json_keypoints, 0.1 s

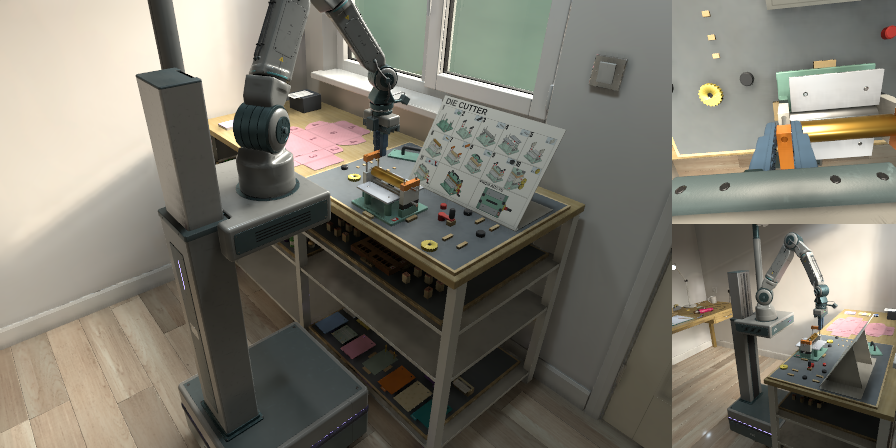R 460 -1 166, 0 0 -100, -1 -100 0, 15. Base. Camera -490 -985 738, 53 67 -52, 78 -63 -2
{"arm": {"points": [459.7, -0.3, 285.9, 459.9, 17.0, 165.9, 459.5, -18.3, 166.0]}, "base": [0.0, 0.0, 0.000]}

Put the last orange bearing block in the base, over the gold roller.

{"arm": {"points": [459.3, 0.2, 279.8, 459.8, 9.7, 159.8, 459.6, -10.6, 159.9]}}
